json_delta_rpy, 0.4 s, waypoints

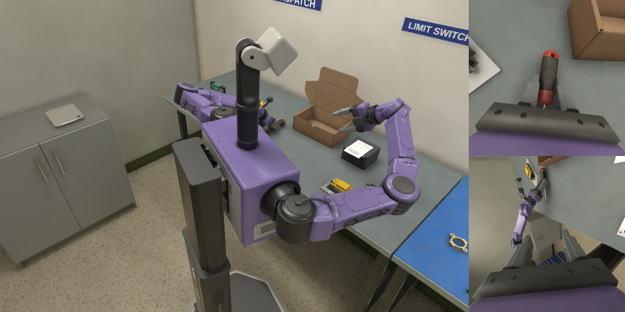R 496 122 275, -37 76 -53, 22 -48 -85, 58. L 459 539 21, 67 12 -73, 17 -98 0, 31. Base. Camera -270 -679 942, 30 72 -62, 92 -39 -2

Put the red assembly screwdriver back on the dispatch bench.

{"right": {"position": {"x": -0.1, "y": -0.1, "z": 0.0}, "rotation": {"roll": 0.1, "pitch": 0.1, "yaw": 0.0}}, "left": {"position": {"x": -0.2, "y": 0.0, "z": -3.5}, "grip": 0.00}}
